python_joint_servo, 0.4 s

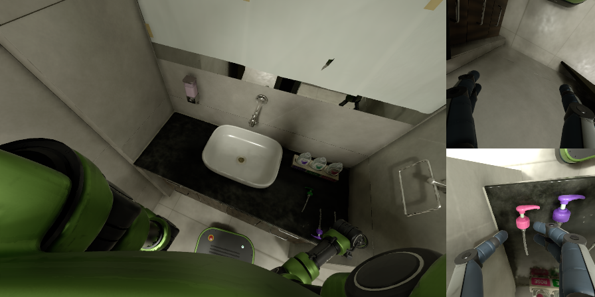R joints 48 -17 102 -37 -51 -110, 289 -519 63, 19 -15 -97, 15 98 -12, 42, tips 0 -30 146, 12 29 147, -12 29 147. L joints 73 -3 103 -35 -106 -66, 133 593 122, 7 19 -98, -98 -19 -10, 126, tips 0 75 145, 12 -74 147, -12 -74 146. Torso joints 814. Base. Camera 98 17 955, 51 13 -85, 24 -97 0
right.servo_j([0.838, -0.296, 1.787, -0.642, -0.882, -1.927])
right.gripper.move(0.042)
right.move_thumb(0.000, -0.030, 0.146)
right.move_index(0.012, 0.029, 0.147)
right.move_middle(-0.012, 0.029, 0.147)
left.servo_j([1.270, -0.060, 1.794, -0.617, -1.856, -1.144])
left.gripper.move(0.126)
left.move_thumb(0.000, 0.075, 0.145)
left.move_index(0.012, -0.074, 0.147)
left.move_middle(-0.012, -0.074, 0.146)
torso.move(0.814)
base.move(0.000, 0.000, 0.000)

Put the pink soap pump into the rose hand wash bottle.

right.servo_j([0.832, -0.286, 1.729, -0.676, -0.854, -1.875])
right.gripper.move(0.039)
right.move_thumb(0.000, -0.027, 0.145)
right.move_index(0.012, 0.027, 0.146)
right.move_middle(-0.012, 0.027, 0.146)
left.move_middle(-0.012, -0.075, 0.146)
